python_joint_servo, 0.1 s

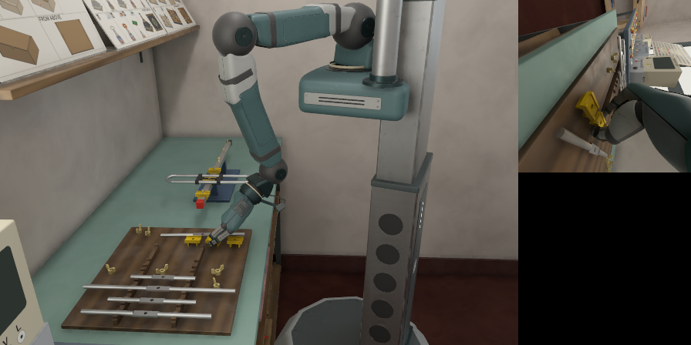R joints -57 83 118 -75 -56, 306 338 29, 66 10 -74, -14 99 1, 11, tips 15 28 125, 15 65 126, 6 44 74. Torso joints 792. Base. Camera -258 1147 623, 43 -82 -39, -89 -46 -3
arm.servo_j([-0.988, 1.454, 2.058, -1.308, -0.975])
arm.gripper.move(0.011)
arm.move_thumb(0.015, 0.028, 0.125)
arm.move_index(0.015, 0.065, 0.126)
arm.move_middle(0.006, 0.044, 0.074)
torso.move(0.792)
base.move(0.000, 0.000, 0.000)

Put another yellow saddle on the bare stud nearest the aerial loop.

arm.servo_j([-0.988, 1.439, 2.072, -1.308, -0.975])
arm.gripper.move(0.000)
arm.move_thumb(0.015, 0.035, 0.123)
arm.move_index(0.016, 0.057, 0.124)
arm.move_middle(0.006, 0.044, 0.072)
